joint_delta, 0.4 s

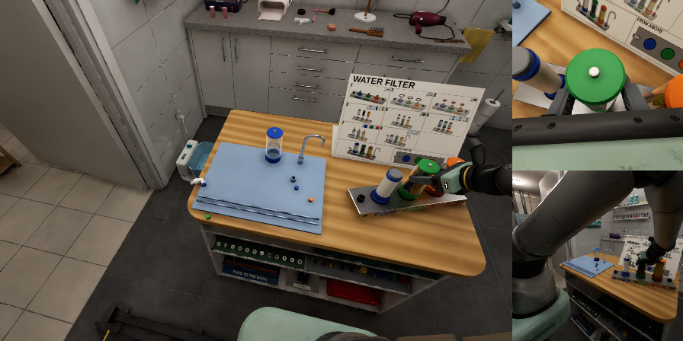R joints 78 55 59 102 0 30 101, 577 -214 125, 54 46 -70, 64 -76 0, 56. Torso joints 505. Base. Camera 7 167 712, 63 14 -77, 22 -98 0

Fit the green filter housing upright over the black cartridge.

R500501500500500500499511 B500500500
